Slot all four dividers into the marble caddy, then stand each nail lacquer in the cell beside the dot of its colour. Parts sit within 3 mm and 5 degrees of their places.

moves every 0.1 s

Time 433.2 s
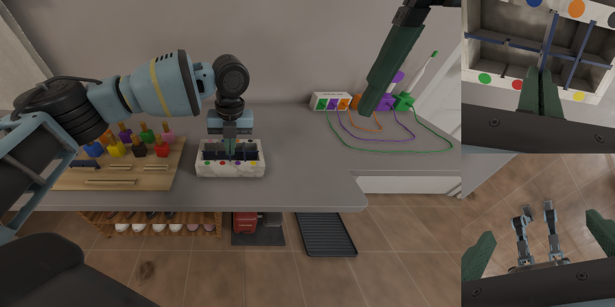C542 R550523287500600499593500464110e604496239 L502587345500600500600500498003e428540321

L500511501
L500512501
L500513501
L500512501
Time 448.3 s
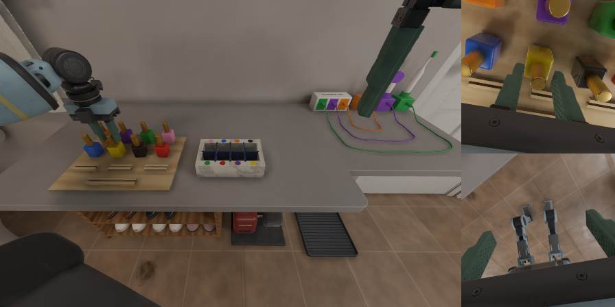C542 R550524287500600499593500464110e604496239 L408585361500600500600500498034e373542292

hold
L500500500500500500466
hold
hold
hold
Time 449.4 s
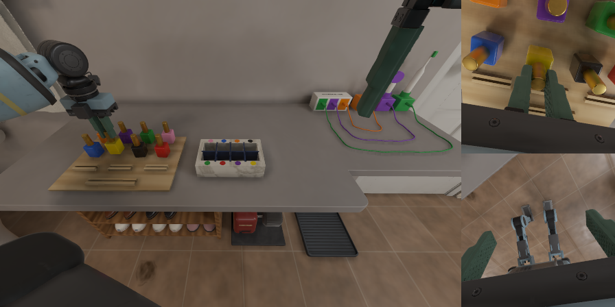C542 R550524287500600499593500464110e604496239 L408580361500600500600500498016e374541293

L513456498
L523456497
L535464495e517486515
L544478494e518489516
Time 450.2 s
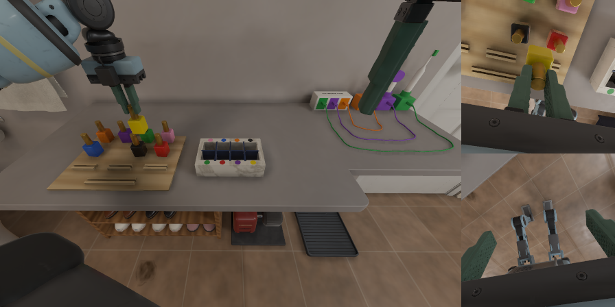C542 R550523286500600499593500464110e604495239 L439559356499600500600501498016e388531305

L553500493e526493516
L553501493e530494517
L554500493e532489515
L554500494e534485513
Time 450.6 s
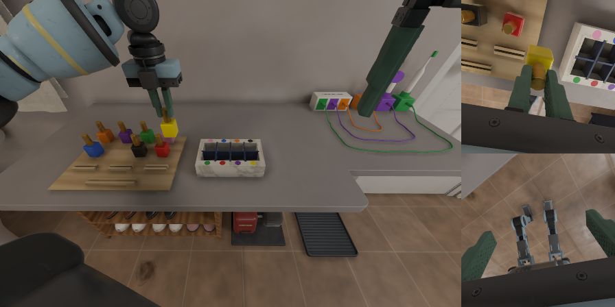C542 R550523287500600499593500464110e604496239 L462560353500600500600500498016e401528312

L553498494e536487512
L552499493e539491512
L552500493
L553501493
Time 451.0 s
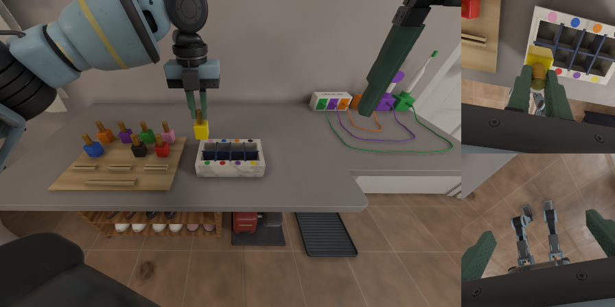C542 R550523287500600499593500464110e604496239 L485560350500600500600500498016e418524317

L553503493
L553505494
L550510494e543499502
L545514494
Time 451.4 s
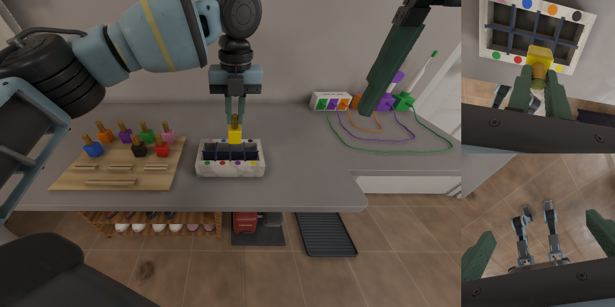C542 R550523287500600499593500464110e604496239 L507562347500600500600500498016e437523319

L535517495
L522518497
L510516499
L504511500
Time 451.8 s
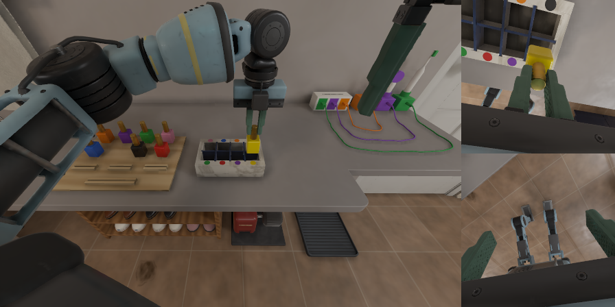C542 R550523286500600499593500464110e604495239 L518569345500600500600500498016e446526319

L501506500
L500502500
hold
hold
L500503501
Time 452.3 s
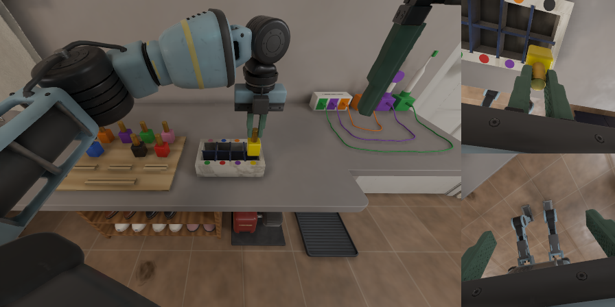C542 R550523286500600499593500464110e604495239 L518571345500600500600500498016e446527320

L500507501500500501500
L500511501
L500514500
L500517500
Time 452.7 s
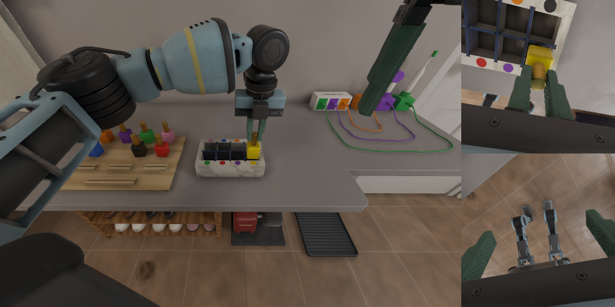C542 R550523286500600499593500464110e604495239 L518574346499600500600501498016e446529320

L500519500
L500516500e498505501
L500513500e497503500
L499508500
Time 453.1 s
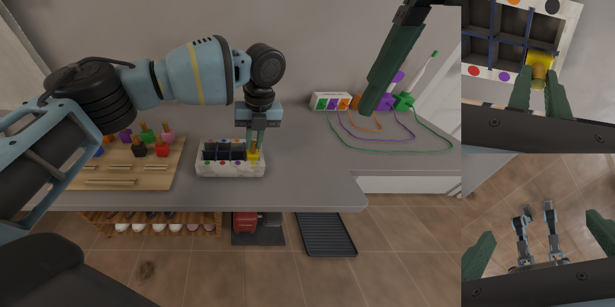C542 R550523287500600499593500464110e604496239 L518583346499600500600501498016e446533321

L500505500
L500502500
hold
hold
hold
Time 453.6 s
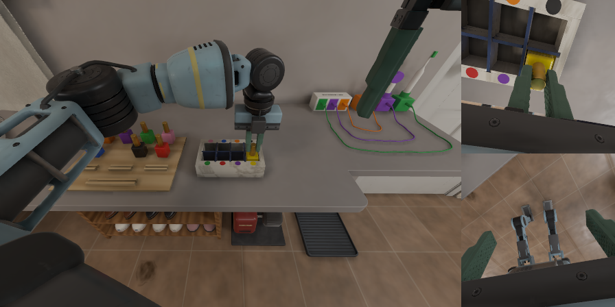C542 R550524287500600499593500464110e604496239 L518584346499600500600501498016e446534321

L500501500500500500510
hold
hold
hold
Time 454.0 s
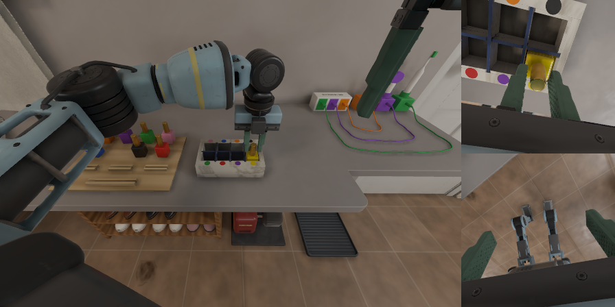C542 R550524287500600499593500464110e604496239 L518584346499600500600501498026e446534321

L500495500
L500487500
L499477500
L495470501500499500500
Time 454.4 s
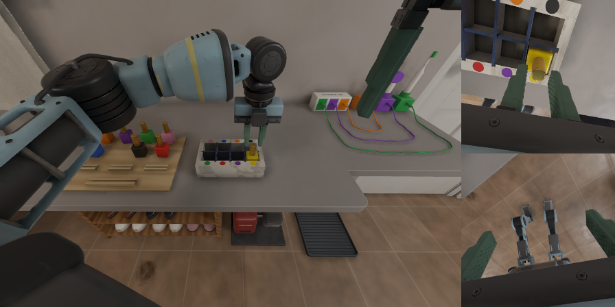C542 R550524287500600499593500464110e604496239 L518577346499600500600501498026e446531320

L485472502
L471481504500499500500
L459491506500499500500e464494500
L452497508500498500500
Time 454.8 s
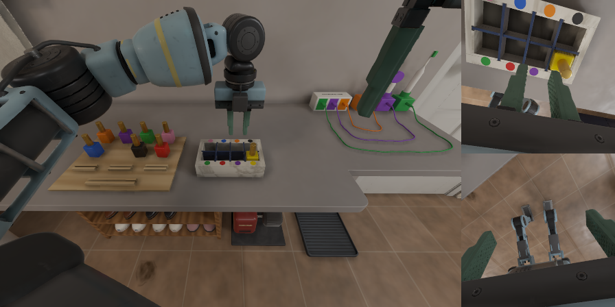C542 R550523287500600499593500464110e604495239 L505570348499600501600501500026e436527320

L449499508499498500507
L448500508
L448501508500499500500
L447501508500498500500e457502489
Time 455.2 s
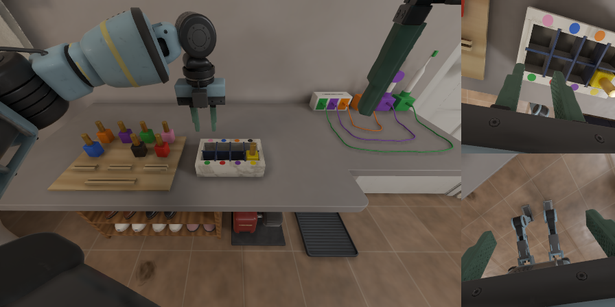C542 R550523286500600499593500464110e604496239 L482570352500600500600500502033e417529318

L448500508500498500500
L448500508500498500500
L448501508
L448500509500499500500
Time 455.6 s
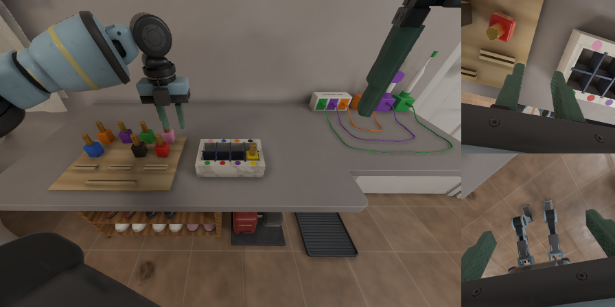C542 R550523287500600499593500464110e604496239 L460570355500600500600500505033e400531312

L448501509500498500500e470502483
L448502508
L450502507500498500500
L453503507
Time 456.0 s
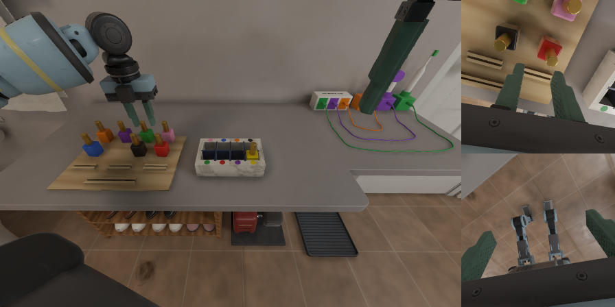C542 R550523286500600499593500464110e604495239 L438570359501600500600499507033e387532304

L461505506500499501500
L472506505500499501500
L483506503
L491506502
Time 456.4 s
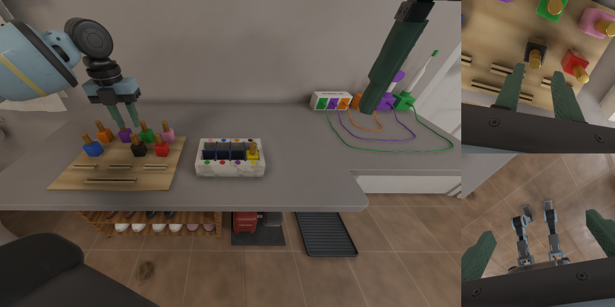C542 R550523286500600499593500464110e604495239 L427572360500600500600500508033e382535300

L496504501
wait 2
L500500500
hold
L500503500500499500500
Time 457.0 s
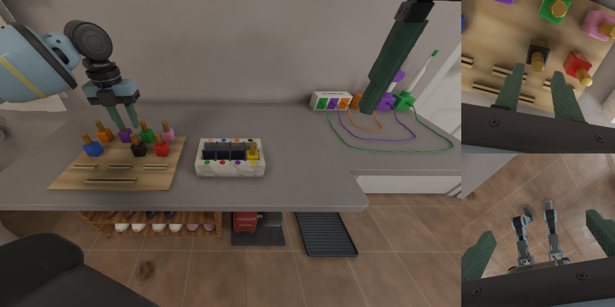C542 R550523286500600499593500464110e604495239 L427573361500600500600500508033e381535300

L500507499
L500513498
L500518498
L500520499
